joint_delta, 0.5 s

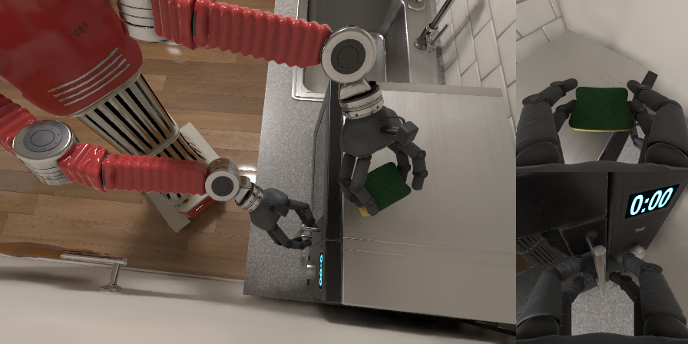R joints 88 -14 -109 37 -127 31 -30, 778 174 184, 79 33 -52, 38 -92 0, 19, tips 18 -17 146, 18 18 147, -18 19 147, -18 -18 147. L joints 114 -16 114 55 -77 -56 33, 818 294 385, 76 -15 -63, -19 -98 0, 71, tips 18 44 147, 18 -44 147, -18 -45 147, -18 44 146. Torso joints 539. Camera 792 59 867, -28 17 -94, 63 77 -4

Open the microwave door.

R500499500499500501500483t500509500i500491500m500491500r500509500 L500500500501500500500501t500500500i500500500m500506499r500494500
